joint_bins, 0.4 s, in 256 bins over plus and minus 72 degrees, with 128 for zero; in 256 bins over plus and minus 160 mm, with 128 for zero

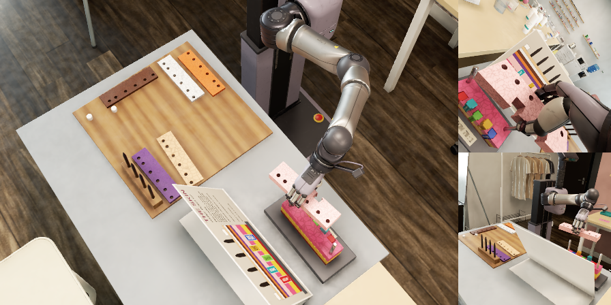R joints 99 -16 -103 73 70 -73 24, 538 -426 251, -1 0 -100, 13 -99 0, 49, tips 12 8 105, 18 70 105, 4 70 105, -11 71 102. Torso joints 737. Base. Camera 865 -874 1576, -37 24 -90, 58 81 -2

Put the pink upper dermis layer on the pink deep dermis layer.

122 135 131 107 125 127 151 109 128 126 129 128 129 129 128 129 129 128 128 128 128 128 128 128
